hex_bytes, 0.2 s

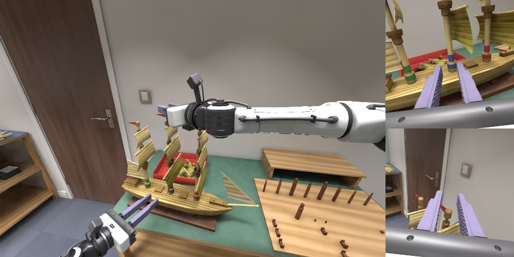R -93 140 495, -58 13 80, 81 0 59, 30. L -159 483 407, 56 9 83, 83 0 -56, 30. Base. Camera 624, 0 40 92, 100 0 0

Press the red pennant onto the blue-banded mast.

80980080880384C803C44800800800800800800C4E800800800
